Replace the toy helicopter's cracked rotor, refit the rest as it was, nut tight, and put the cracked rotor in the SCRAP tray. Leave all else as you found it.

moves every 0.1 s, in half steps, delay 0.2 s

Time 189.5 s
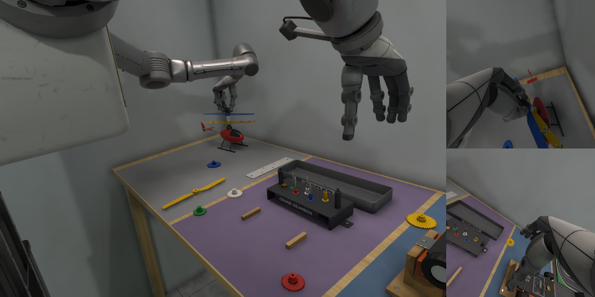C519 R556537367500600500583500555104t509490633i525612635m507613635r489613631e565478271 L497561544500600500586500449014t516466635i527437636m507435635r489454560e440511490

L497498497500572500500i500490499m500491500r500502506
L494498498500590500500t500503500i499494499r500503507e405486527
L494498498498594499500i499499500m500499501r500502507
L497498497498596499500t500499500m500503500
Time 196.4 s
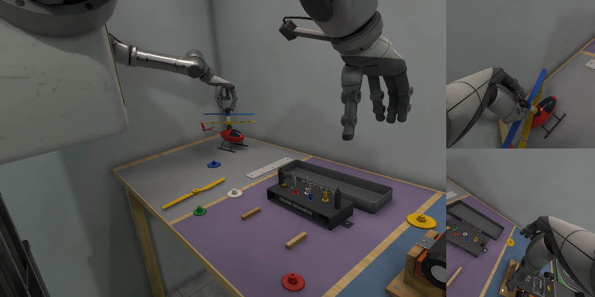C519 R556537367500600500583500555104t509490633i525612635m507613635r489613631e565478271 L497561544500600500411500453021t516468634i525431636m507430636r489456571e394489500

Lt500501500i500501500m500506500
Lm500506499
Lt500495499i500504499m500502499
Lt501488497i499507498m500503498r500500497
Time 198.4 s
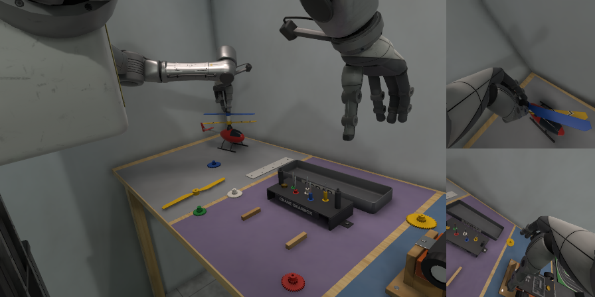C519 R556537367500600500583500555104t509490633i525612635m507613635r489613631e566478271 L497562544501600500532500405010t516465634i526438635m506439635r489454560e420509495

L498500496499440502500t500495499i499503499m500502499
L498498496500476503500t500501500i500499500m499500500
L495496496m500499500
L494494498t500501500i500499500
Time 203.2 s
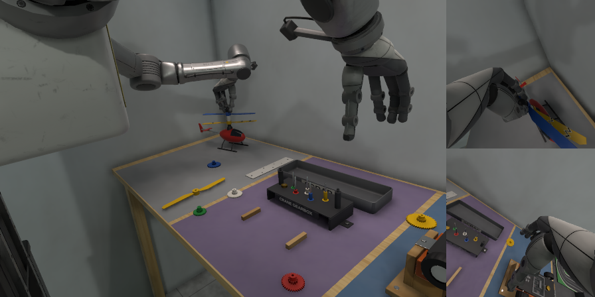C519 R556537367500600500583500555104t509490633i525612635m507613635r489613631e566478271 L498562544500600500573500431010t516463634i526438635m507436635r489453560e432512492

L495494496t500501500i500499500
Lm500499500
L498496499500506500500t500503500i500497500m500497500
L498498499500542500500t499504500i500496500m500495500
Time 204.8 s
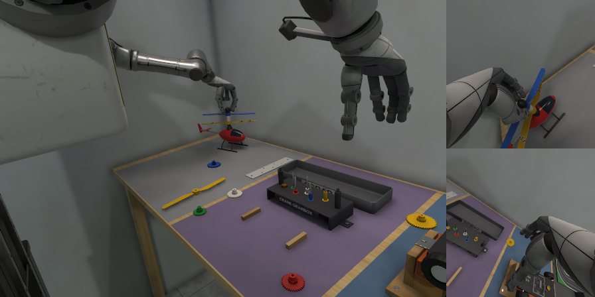C519 R556537367500600500583500555104t509490633i525612635m507613635r489613631e565478271 L497562544499600501414499449024t515469634i525429635m507429635r489456571e395493499

hold
hold
L498496499500500500500
L498496499t500499500i500501500m500501500
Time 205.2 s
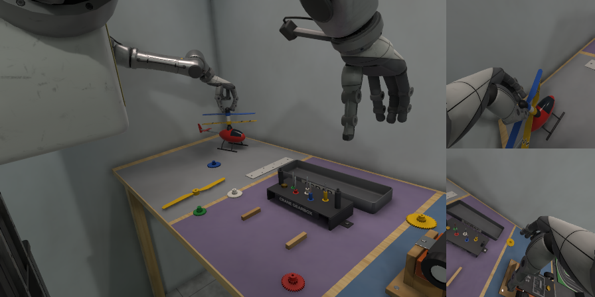C519 R556537367500600500583500555104t509490633i525612635m507613635r489613631e565478271 L497561544501600500411501454024t515469634i525429635m507429635r489456571e394491499

L498496499t501496500i500504500m500504500
Li500504500
Li500504500m500504500
Lt500502500i500504500m500504500
Li500504500m500504500
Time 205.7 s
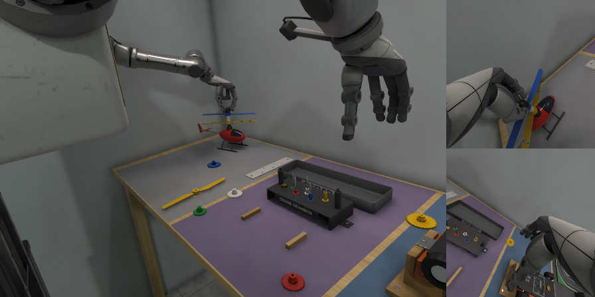C519 R556537367500600500583500555104t509490633i525612635m507613635r489613631e565478271 L497561544500600500411500454018t516467634i525433635m507433635r489456571e394491499

Li500505500m500504500
Li500505500m500499500
Li500505500m500499500
Lt500496499i500502499m500502499
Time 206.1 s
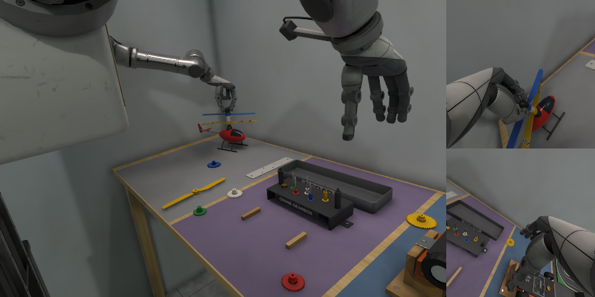C519 R556537367500600500583500555104t509490633i525612635m507613635r489613631e565478271 L497561544500600500411500454016t515469634i526438636m507437635r489456571e394491499

Lt501490498i499503498m500505498r500500497
Lt501492498m500504499
Lt500493498r500500497
L498500499t500492498i499505498m499504498r500500497
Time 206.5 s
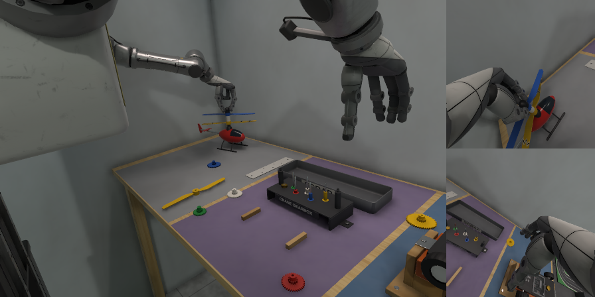C519 R556537367500600500583500555104t509490633i525612635m507613635r489613631e565478271 L497561544500600500411500454013t516467634i526439635m507437634r489456570e394491499

L500504497500494500500t500490498i499506498m499505498r500500497
L498506496499458502500t500490498i499505498r500500497
L498504496499418502500t500489497i499505498r500499497
L500502497502398501500t500488497i498506498m500506498r500499497
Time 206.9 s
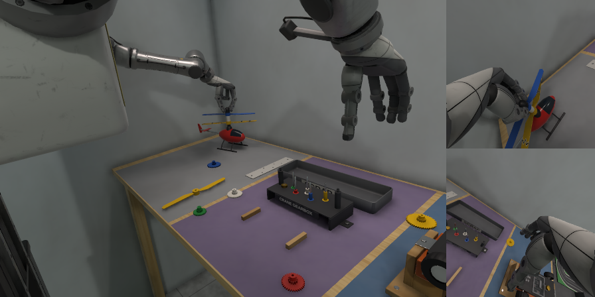C519 R556537367500600500583500555104t509490633i525612635m507613635r489613631e565478271 L497562544500600500414500449012t516467634i526439635m506438634r489456566e394491499

L500502497503394500500t500487496i498507498m500507497r500499497
L501502496503394500500t500486496
L501502496502394501500t500486495r500499498
L500502497500392503500t500486495
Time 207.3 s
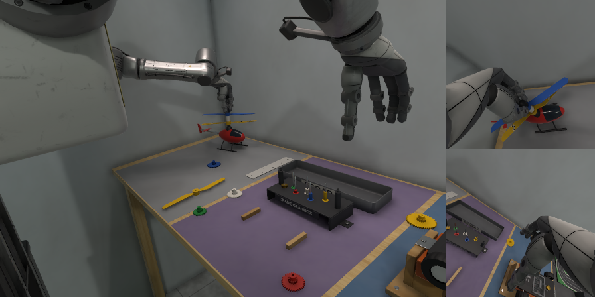C519 R556537367500600500583500555104t509490633i525612635m507613635r489613631e565478271 L497562544501600500470500405011t516466634i525440635m506439634r489455562e400502497

L500502497500394503500t500486495r500498499e617536478
L500502497500394503500t500485496
L501500496500402503500t500489497i499505498m500505498
L501498496500436503500t500496499i500502499m500502499r500501500
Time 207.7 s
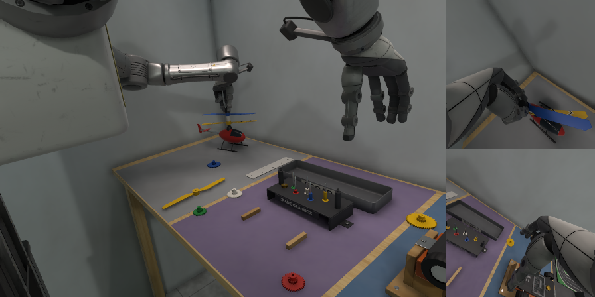C519 R556537367500600500583500555104t509490633i525612635m507613635r489613631e566478271 L497562544501600500538500408010t516466633i525440635m506439634r489454560e420512494

L499496494t500501500i500499500m500500499
L497494497m500499500
L496492499t500501500i499499500m500499500
Li500499500m500499500
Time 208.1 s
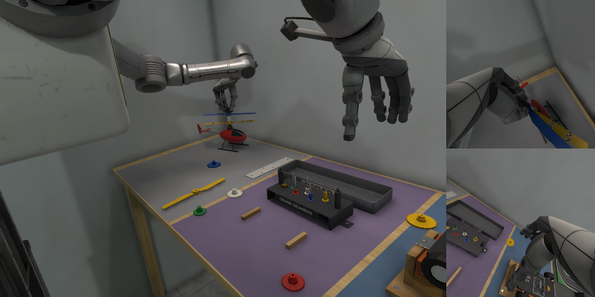C519 R556537367500600500583500555104t509490633i525612635m507613635r489613631e565478271 L497562544499600500576500435012t516467634i526439635m506438634r489454560e435514490

L500496497501506498500t500502500i500497500m500497500
L500498497501542498500t500503499i500496500m500496500e458490517
L498498499500582500500
L494498498499602502500t500501500i500498500m500497500r500501502
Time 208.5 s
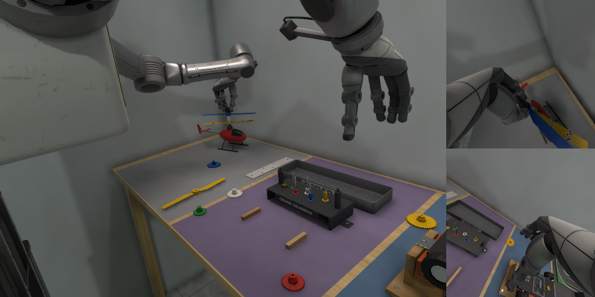C519 R556537367500600500583500555104t509490633i525612635m507613635r489613631e565478271 L497561544500600500575500434017t515469634i525437635m506436634r489454560e435514490

L494498498498606499500t500499501i500495500m500496501r500501506
L497500497498606499500t500498501r500503507e397462518
L498498499498606499500r500501506
L498498499498606499500m500499500r500501505
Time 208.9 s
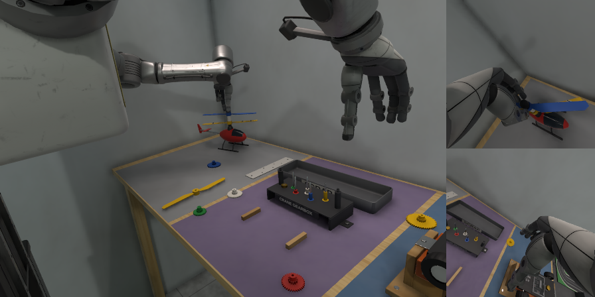C519 R556537367500600500583500555104t509490633i525612635m507613635r489613631e565478271 L497561544499600500507501400024t515471634i525431635m506431635r489455564e414509495

L497496497498606496500
L497496497498604496500r500500502
L497496497498596496500
L500492500500562497500
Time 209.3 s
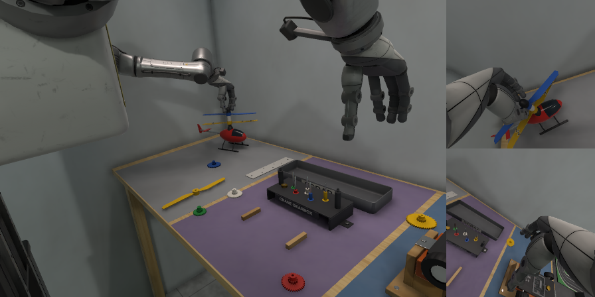C519 R556537367500600500583500555104t509490633i525612635m507613635r489613631e565478271 L497561544499600500434499425024t515470634i525429635m506429635r489457570e397500498

L499494502500524497500
Le506496502
hold
hold
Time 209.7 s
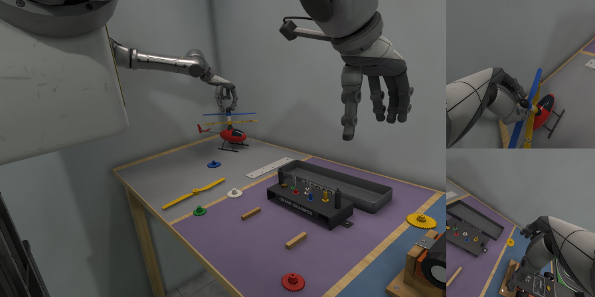C519 R556537367500600500583500555104t509490633i525612635m507613635r489613631e565478271 L497561544500600500411500454024t515470634i525429635m506429635r489457571e394492499

L501496496
L504498495t500499500m500501500
L504498495t501496500i500504500m500505500
hold
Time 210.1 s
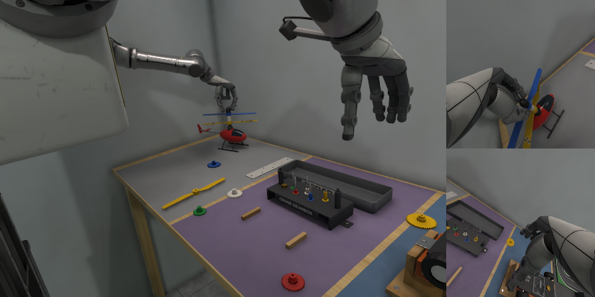C519 R556537367500600500583500555104t509490633i525612635m507613635r489613631e565478271 L497561544500600500411500454024t515470634i525429635m506429635r489457571e394491499

Lt501496500i500504500m500505500
Lt501496500i500504500m500505500
Lt500501500i500504500m500505500
Li500504500m501500500
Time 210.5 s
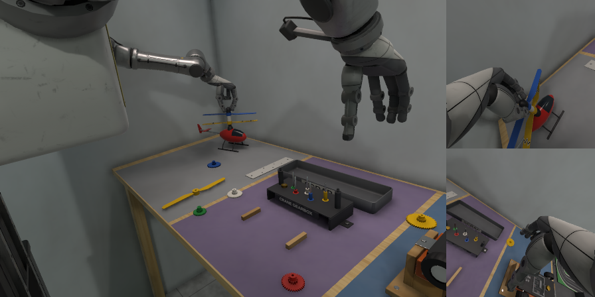C519 R556537367500600500583500555104t509490633i525612635m507613635r489613631e565478271 L498561544500600500411500454016t516466634i525434635m506435635r489457571e394492499

Lt500496499i500501500m500502499
Lt501487497i500502499m500504498r500500498
Lt502482495i499504498m499507497r500500497
Lt502484496i499505498r500500497
L500502497t501486496i499507498m500508497r500500497
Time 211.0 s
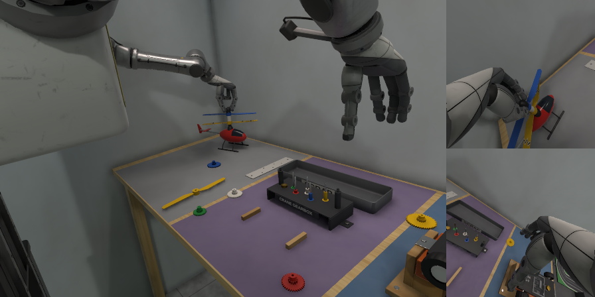C519 R556537367500600500583500555104t509490633i525612635m507613635r489613631e565478271 L498561544500600500411500454013t516466634i526436635m507436635r489457570e394492499

L500506497500492500500t501487496r500500497
L498506496500458500500t501485496r500500497e508538494
L498506496499418502500t501483494i498507497m499509496r500499497
L500506497500398500500t502484494r500499497
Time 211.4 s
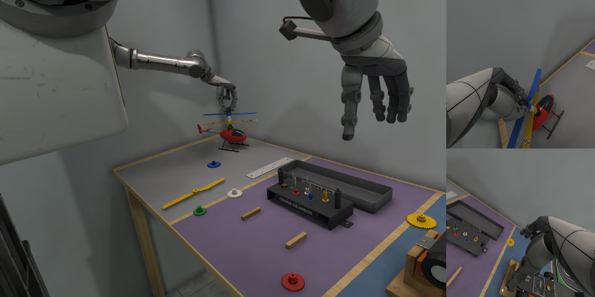C519 R556537367500600500583500555104t509490633i525612635m507613635r489613631e565478271 L498561544500600500412500452012t516464634i526436635m507437635r489457566e394492499

L500506497502394501500t501484494i498508497r500499497
L500504497502394501500t501484495m500508497
L500504497502394501500t501484495r500499498
L500504497502394501500t501484495r500498499e608540483
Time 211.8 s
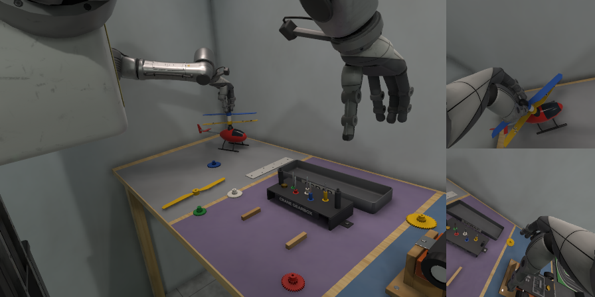C519 R556537367500600500583500555104t509490633i525612635m507613635r489613631e565478271 L498561544500600499461500408011t516464634i525436635m507437635r489455562e401504497

L498504499500394503500t501483495m499507497
L498502499500394503500t502483495i499507498
L500502497500402503500t501487496i499505499m500505498
L498500496500438503500t500496499i500502500m500502500
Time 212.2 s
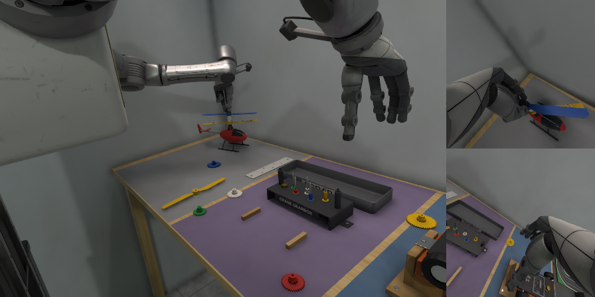C519 R556537367500600500583500555104t509490633i525612635m507613635r489613631e566478271 L498561544501600500538499408011t516465634i525436635m507438635r489454561e421513493

L498498496500476503500t500501500i500500499m501500500
L496496499i500500499m500500499
L497494497t500501500i500499500m500499500
Li500499500m500499500
